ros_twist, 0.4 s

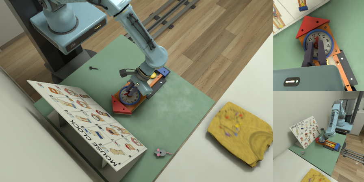R 628 -75 827, -18 -63 -75, -96 27 -1, 13. Base. Camera 917 -363 1610, -30 35 -89, 74 67 1

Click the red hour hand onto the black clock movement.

twist: {linear: {x: 0.000, y: 0.003, z: -0.038}, angular: {x: 0.00, y: 0.00, z: 0.00}}
gripper: {position: 0.000}
cmd_vel: {linear: {x: 0.000, y: 0.000}, angular: {z: 0.000}}
